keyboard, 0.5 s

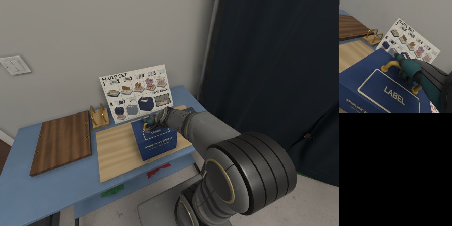R -84 528 418, -20 98 -2, -37 -5 93, 0, tips 53 81 66, 19 38 48, 5 37 46. Base. Camera 1512, 0 71 71, 100 0 0

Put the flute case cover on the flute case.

> d4 r8 s8 thumb 0 1 0 index 0 30 33 middle -1 41 39
